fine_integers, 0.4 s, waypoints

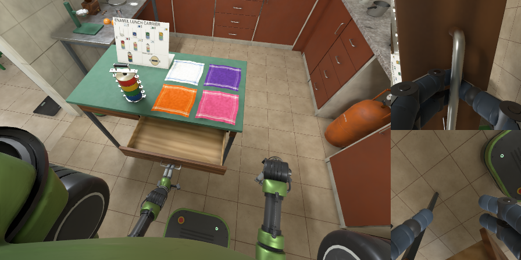R 402 -260 861, 0 0 -100, -87 50 1, 50, tips 0 -34 146, 12 33 146, -12 33 147. L 391 216 733, 98 0 -20, -20 0 -98, 0, tips 0 4 142, 12 -1 145, -12 -1 145. Base. Camera 108 15 1652, 51 11 -85, 21 -98 0
40185,-25951,86111,15673,-27201,-92,4960,0,-3390,14551,1151,3254,14620,-1151,3305,14682,39118,21632,73309,-13534,13528,-11045,0,0,352,14232,1151,-106,14455,-1152,-62,14459,0,0,0

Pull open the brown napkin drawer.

39949,-26018,86200,15684,-27225,-71,4998,0,-3418,14555,1151,3291,14626,-1152,3309,14609,38816,21643,73366,-13606,13607,-10976,50,0,-2395,12172,1152,2140,12953,-1151,2232,12915,-53,-10,5
